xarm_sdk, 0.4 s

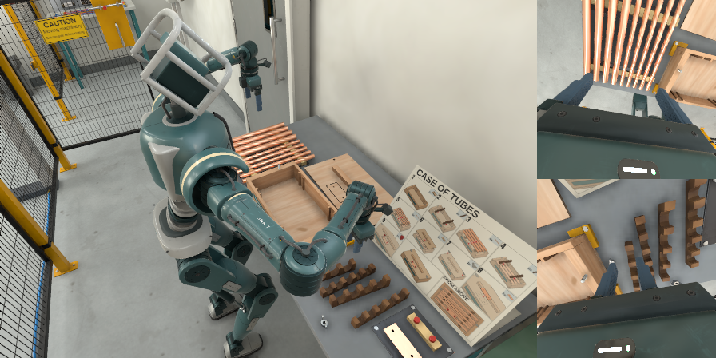R 378 -381 121, -1 0 -100, -7 -100 0, 34. L 360 298 299, 1 3 -100, -1 -100 -3, 110. Base. Camera -55 -860 941, 27 70 -66, 90 -42 -8
right.set_servo_cartesian([378.0, -381.4, 121.4, -179.8, 0.7, -4.2])
right.set_gripper_position(260)
left.set_servo_cartesian([360.3, 297.6, 298.7, -178.5, -0.4, -0.9])
left.set_gripper_position(850)
base.move(0.0, 0.0, 0.0)

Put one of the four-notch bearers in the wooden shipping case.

right.set_servo_cartesian([371.5, -462.8, 74.7, -180.1, 0.8, -5.4])
left.set_servo_cartesian([360.3, 297.7, 298.7, -178.5, -0.4, -0.9])
base.move(0.1, 0.0, 0.0)
